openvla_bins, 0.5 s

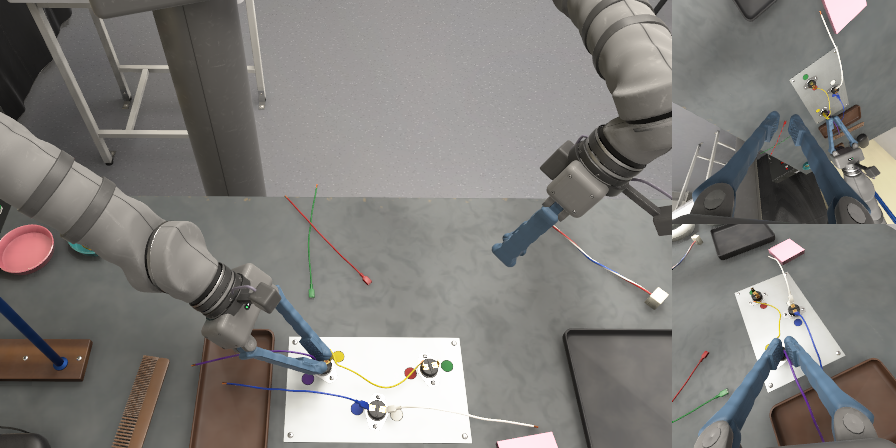R -26 183 791, 69 58 44, -30 78 -56, 3. L 224 30 748, -39 58 72, -62 41 -67, 16. Camera 805, 0 -57 -82

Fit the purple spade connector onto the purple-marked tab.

129 126 125 128 128 128 0 128 128 128 128 128 128 32
